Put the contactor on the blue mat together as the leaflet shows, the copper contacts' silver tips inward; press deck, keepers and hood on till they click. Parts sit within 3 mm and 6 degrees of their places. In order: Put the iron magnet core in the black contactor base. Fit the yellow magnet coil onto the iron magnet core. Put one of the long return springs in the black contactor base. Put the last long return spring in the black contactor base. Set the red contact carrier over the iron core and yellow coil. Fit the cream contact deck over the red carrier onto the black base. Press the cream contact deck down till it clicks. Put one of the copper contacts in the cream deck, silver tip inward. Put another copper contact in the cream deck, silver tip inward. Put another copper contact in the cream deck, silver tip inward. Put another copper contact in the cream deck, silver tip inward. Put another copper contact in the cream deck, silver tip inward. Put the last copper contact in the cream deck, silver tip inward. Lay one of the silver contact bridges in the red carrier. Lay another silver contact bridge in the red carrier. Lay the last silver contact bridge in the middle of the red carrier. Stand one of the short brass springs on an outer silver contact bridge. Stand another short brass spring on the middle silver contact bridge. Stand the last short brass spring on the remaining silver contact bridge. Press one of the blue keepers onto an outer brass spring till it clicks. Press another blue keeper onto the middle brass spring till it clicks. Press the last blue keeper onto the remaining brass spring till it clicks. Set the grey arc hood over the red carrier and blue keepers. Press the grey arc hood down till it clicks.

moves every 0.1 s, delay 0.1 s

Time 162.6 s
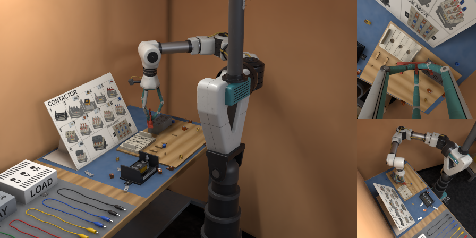C525 R473737764499600501542500591008t500490699i509505699m490506700e553664803

R499495416499516500500
R496495416499516500500
R494496416499516500500
R491496416500516500500
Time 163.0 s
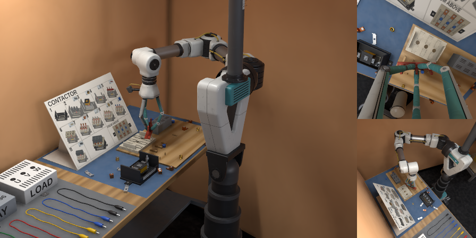C525 R474736736500600500558500581008t500490699i509505699m490506700e536664798

R489496417500517500500
R488496419500517500500
R487500428499517500500e446499459
R488505439499516500500
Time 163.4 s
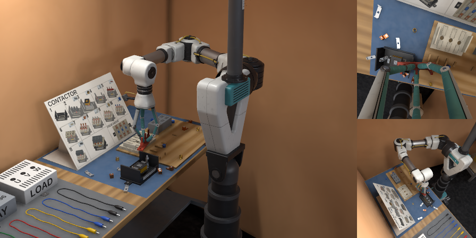C525 R470735705500600501575499567008t500490699i509505699m490506700e507664781

R492513458499514500500
R495518474500512501500
R498516488500508501500
hold
